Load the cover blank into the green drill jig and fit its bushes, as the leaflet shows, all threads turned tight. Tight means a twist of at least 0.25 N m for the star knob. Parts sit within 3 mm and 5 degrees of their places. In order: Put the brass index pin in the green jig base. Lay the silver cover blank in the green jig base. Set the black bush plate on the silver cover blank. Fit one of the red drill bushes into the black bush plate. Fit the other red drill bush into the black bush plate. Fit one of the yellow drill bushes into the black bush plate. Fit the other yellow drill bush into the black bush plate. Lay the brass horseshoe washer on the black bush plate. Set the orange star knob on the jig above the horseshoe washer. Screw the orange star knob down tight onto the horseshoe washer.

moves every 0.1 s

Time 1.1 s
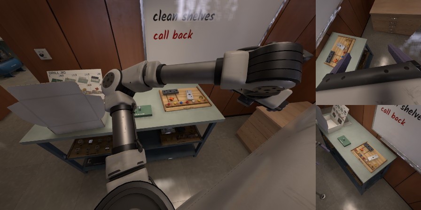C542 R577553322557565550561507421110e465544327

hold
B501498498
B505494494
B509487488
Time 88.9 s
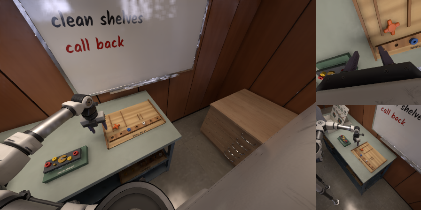C542 R411634347500600499595500532057e399569258

R535507540501532500500
R528512532501526500500
R519515521500518500500
R511515513500511500500
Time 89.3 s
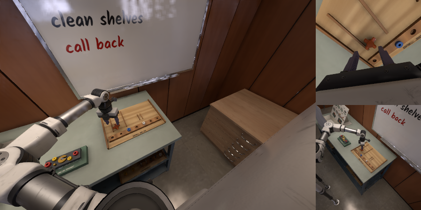C542 R422637360500600500600500496057e402571273

R505511506501505500500
R501506502
R500502499500500500500
hold
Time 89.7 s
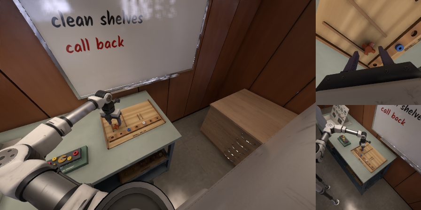C542 R424641362500600500599500489057e403573275

R500500500
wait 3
R500504499
R500508499
R500511499
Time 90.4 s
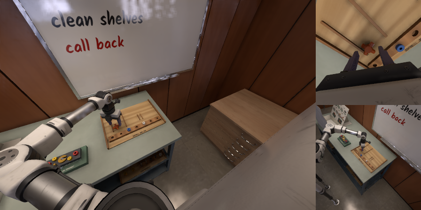C542 R424642362500600500599500489057e403574275

R500512499
R500512499
R499510499
R500507500
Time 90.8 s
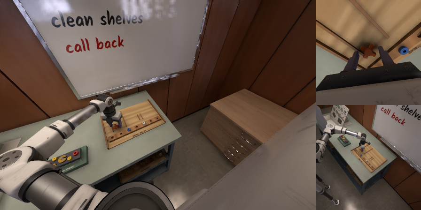C542 R424647362500600500599500489057e403576275

R500505500
hold
hold
R500500500500500500460
R500500500500500500460
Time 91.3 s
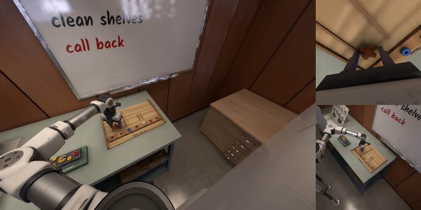C542 R424649362500600500599500489057e403577275

R500500500500500500460
hold
R500500500500500500460
R500500500500500500460
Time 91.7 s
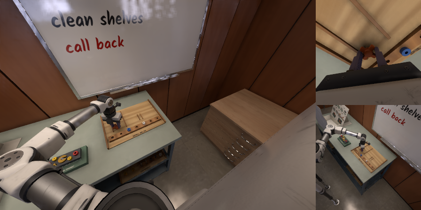C542 R424649362500600500599500489035e403577275

hold
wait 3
R500492500
R500483500
R496468495500498500500
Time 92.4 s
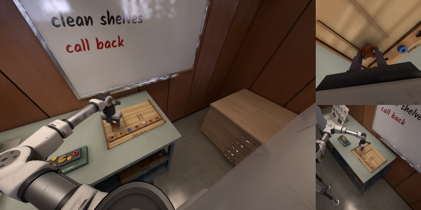C542 R424644361500600500599500489035e403575275

R489458488500495500500
R476455474500489500500
R464460460500484500500
R456472451500481499500e492489444
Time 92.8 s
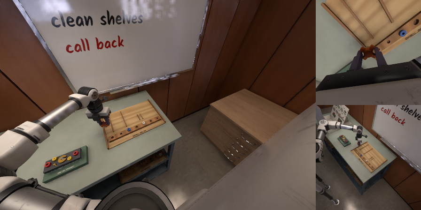C542 R413626349499600501600501507035e400565262

R453485447500480499500
R453495446499479500500
R452499445499479500500
R452500446499479500500
